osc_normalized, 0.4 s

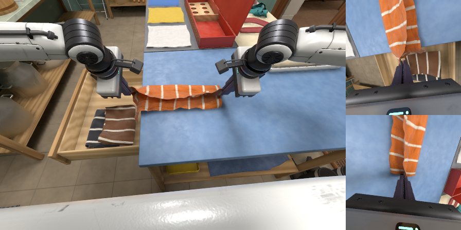R 493 -235 862, 39 -3 -92, 92 -6 39, 2. L 517 129 866, 39 -3 -92, -92 7 -39, 2. Base. Head -5 56. Camera 141 -6 1249, 56 -5 -83, -9 -100 0

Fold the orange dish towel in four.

[-0.094, 0.009, -0.109, -0.005, -0.037, 0.000, 0.96, -0.093, 0.001, -0.100, -0.001, -0.039, 0.003, 0.97, 0.000, 0.000, 0.000, 0.000, 0.000]
